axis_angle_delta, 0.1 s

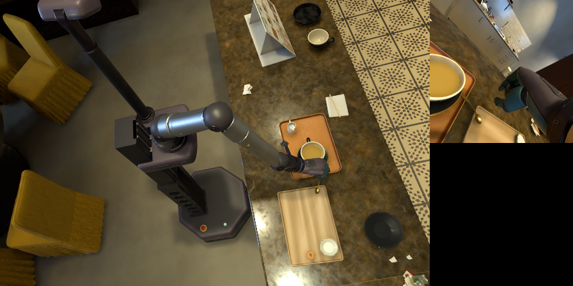R 663 -239 136, 30 -22 -93, 95 2 31, 8, tips 15 31 124, 15 63 125, 6 44 74, -10 41 66, -21 39 59. Base. Camera 440 -691 1532, -14 44 -89, 97 -13 -21

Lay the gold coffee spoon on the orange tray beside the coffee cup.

position: -2.4 -0.4 -2.2; rotation: 0.70 0.10 -0.71 16.0; gripper: 0.8; thumb: 0.0 0.0 0.0; index: 0.0 0.0 0.0; middle: 0.0 0.0 0.0; ring: 0.0 0.0 0.0; little: 0.1 0.0 -0.1
base: 0.0 0.0 0.0
